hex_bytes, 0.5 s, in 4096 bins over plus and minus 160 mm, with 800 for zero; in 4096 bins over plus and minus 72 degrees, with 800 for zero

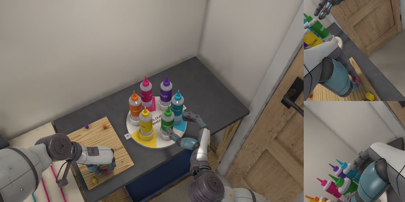R 84 795 474, -66 20 73, 74 1 67, 63, tips 21 16 153, 34 99 154, 9 99 154. L -187 918 354, 1 100 -1, -94 0 -35, 0, tips 21 -44 153, 24 -72 155, 9 -54 81. Base. Camera 1757, -1 81 59, 100 1 0

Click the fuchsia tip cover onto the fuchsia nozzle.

80080080080080080078D8008008008008008008008008006366AE4D6800800800FF78008008008008008008017F27E5800800800
